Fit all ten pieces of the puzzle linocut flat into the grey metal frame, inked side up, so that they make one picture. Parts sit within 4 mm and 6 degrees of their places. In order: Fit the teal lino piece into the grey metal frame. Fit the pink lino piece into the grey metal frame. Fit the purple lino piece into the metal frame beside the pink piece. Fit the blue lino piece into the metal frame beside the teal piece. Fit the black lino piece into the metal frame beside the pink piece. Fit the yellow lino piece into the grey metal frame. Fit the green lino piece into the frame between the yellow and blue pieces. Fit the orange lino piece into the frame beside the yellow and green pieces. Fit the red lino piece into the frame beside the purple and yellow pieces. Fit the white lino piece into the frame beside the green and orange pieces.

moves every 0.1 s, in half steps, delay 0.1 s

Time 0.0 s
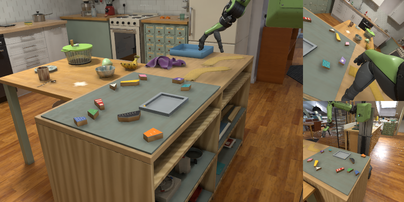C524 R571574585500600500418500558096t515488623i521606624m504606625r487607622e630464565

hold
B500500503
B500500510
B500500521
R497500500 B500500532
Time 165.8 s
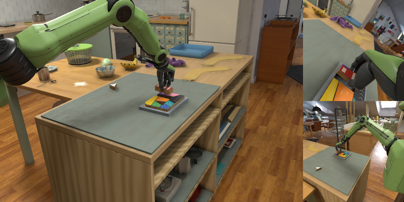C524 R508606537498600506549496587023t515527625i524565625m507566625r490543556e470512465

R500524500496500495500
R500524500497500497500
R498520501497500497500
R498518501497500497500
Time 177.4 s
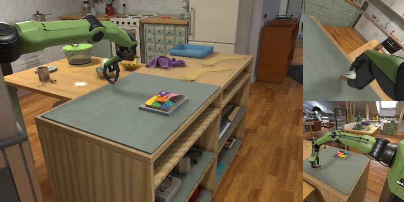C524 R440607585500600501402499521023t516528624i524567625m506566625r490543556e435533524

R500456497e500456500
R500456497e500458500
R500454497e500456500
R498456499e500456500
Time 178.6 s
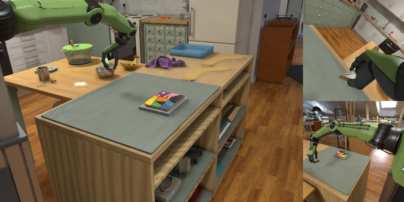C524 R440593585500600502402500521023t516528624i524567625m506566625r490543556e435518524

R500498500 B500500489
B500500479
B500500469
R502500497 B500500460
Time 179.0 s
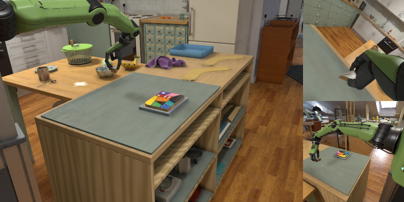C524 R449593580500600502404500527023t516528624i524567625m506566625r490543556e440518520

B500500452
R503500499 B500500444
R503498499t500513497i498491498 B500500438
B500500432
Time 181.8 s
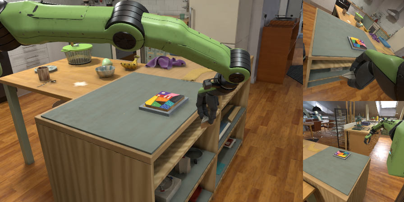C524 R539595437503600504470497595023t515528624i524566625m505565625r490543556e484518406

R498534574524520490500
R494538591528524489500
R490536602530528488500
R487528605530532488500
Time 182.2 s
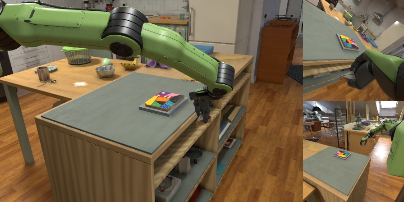C524 R538602456513597521486481597023t515528624i524566625m506566625r490543556e482523400

R484518604528532489500
R485508599528534489500
R482502594527536491500
R477498585523536493500
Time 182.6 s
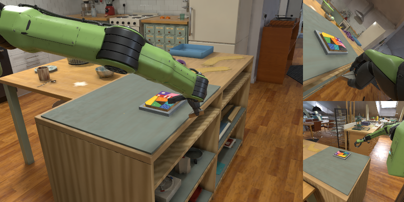C524 R535604478527590534508463592023t515528624i524566625m506566625r490543556e479533395

R474496578521536493500
R473498570518538497500
R470500564517540499500
R468500559514540503500
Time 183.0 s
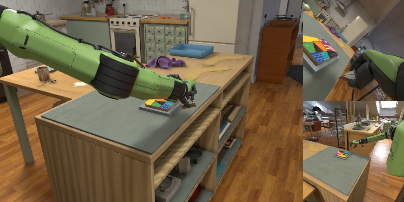C524 R530604493539585536532451581023t515528624i524566625m506566625r490543556e474549395

R468500554509540507500
R467502551506542510500
R466502549502542516500
R463502548498540520500
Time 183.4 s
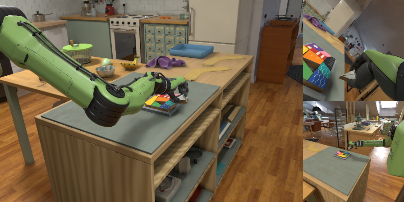C524 R523604504542586528559451564023t515528624i524566625m506566625r490543556e465569404

R463502546493538525500
R461504542488536529500
R458506539486532534500
R454504536484528535500
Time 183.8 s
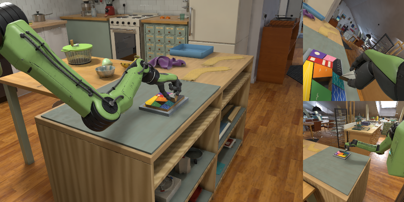C524 R514606513527596512583471548023t515528624i524566625m506566625r490543556e457581426

R454498534483522533500
R462496524485516528500t502514496i498491497
R474496515490508517500
R488496507495504509500
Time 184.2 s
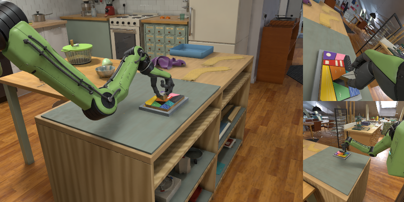C524 R505606518508600500592493539023t515528624i524566625m506566625r490543556e453582442

R496498502
hold
hold
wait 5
R502510499
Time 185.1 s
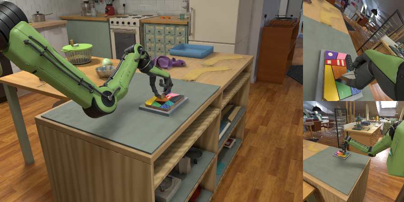C524 R504605519507600499592494538023t516528624i524566625m506566625r490543556e453582444

R502520499498498501500
R500524500
R501522502501500502500
R501522502
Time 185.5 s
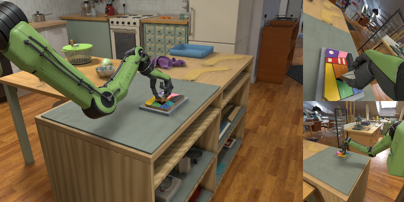C524 R505610518506600498592495539023t516528624i524566625m506566625r490543556e452583443

R500520500
R499516498
R499512498501502502500
hold
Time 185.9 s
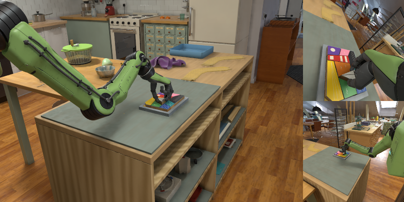C524 R505613518505600499592496539023t516528624i524566625m506566625r490543556e451583442

R500502500t500509498i499494498m500497500
Rt500510498
Ri499493498
Rt501509498i499494499
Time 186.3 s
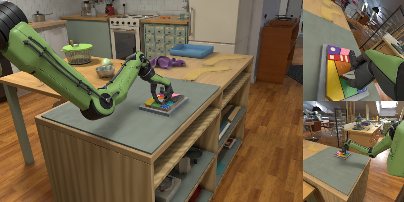C524 R505614518505600499592496538023t515528624i524566625m506566626r490543556e451583443

Rt500503499i499498499m500499499
Rt500499500i500501500m500501500
Rt500498500i500502500m500502500
Rt500496500i500503500m500503500
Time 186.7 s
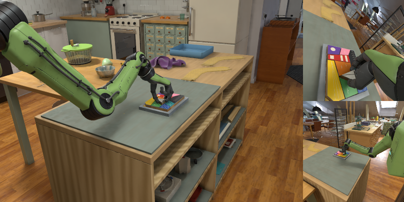C524 R505614519505600499592496538025t515527624i524568625m506567626r490543556e451583443

Rt500495500i500504500m500504500
Rt500490500i499508500m500508499r500498504
Rt500489500i500505500m500506499r500497506
Rt500490501i500502500r500498508
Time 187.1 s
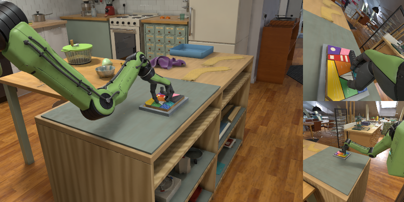C524 R505614519505600499592496538037t515522624i524575625m506574625r490541558e451583443

Rt500492500
Rr500500504
Rt500496500
Rt500498501
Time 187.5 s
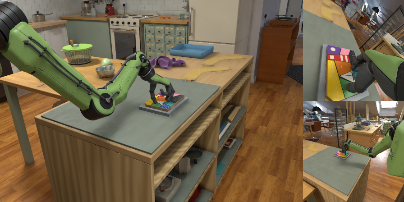C524 R505614519505600499592496538045t515515624i524575625m506576625r490540565e451583443

Rt500499501
hold
Rt500500501
R500494500
R500484500499500498500t500494500i500506500m501505500
R499464498t500487499i500514500m501514500
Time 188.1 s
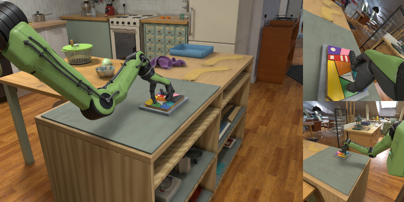C524 R504612519505600499592496538047t515514625i524577625m506577625r490540566e451583443

R494446496498500496500t500481499i500521500m500521500
R483428490498500496500t500478498i499520500m500524500
R472420484498502496500m500517500
R465424478497502497500i500508499
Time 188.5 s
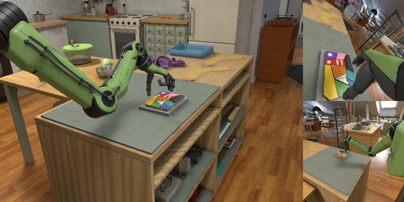C524 R501598516508600498592494538096t515490623i523601625m506604625r490540566e454581443

R461434475i500505499
R467452479
R479470485
R491486493500500500500
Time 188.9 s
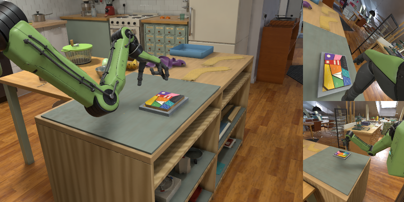C524 R494587512509600497593493537096t515488623i523605625m507606625r490540566e455580443

R497496497500500500500
hold
R500500500
hold
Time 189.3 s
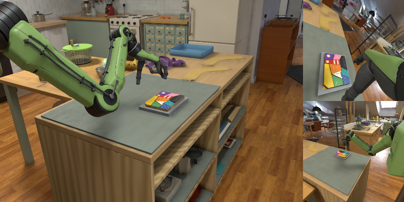C524 R494587512509600497593493537096t515488623i523604625m507606625r490540566e455580443

hold
hold
hold
hold
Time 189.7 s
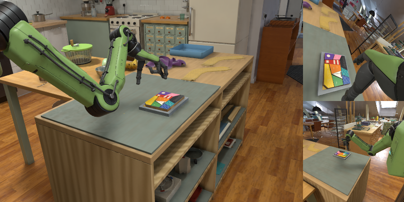C524 R494587512509600497593493537096t515488623i523604625m507606625r490540566e455580443

hold
hold
hold
hold
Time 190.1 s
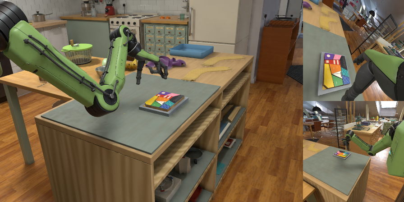C524 R494587512509600497593493537096t515488623i523604625m507606625r490540566e455580443

done
